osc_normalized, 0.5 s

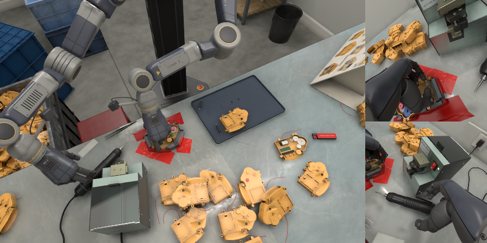R 562 -435 82, -23 20 -95, 85 51 -10, 60, tips 15 10 124, 23 84 125, 6 85 125, -10 40 66, -21 39 60. L 518 -207 22, -2 -11 -99, -98 -21 4, 9, tips 18 -30 106, 18 -63 107, 6 -45 63, -10 -42 56, -22 -42 51. Base. Camera 883 -178 738, -50 11 -86, 28 96 -4

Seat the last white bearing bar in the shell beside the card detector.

[0.000, 0.000, 0.000, 0.000, 0.000, 0.000, -0.26, 0.000, 0.000, 0.000, 0.000, 0.000, 0.000, 0.000, 0.000, 0.000, 0.000, 0.000, 0.000, 0.000, 0.000, 0.000, -0.002, 0.005, -0.004, -0.139, 0.006, 0.015, 1.00, 0.000, 0.000, 0.000, 0.000, 0.000, 0.000, 0.000, 0.000, 0.000, 0.000, 0.000, 0.000, 0.000, 0.000, 0.000, 0.000, 0.000, 0.000]
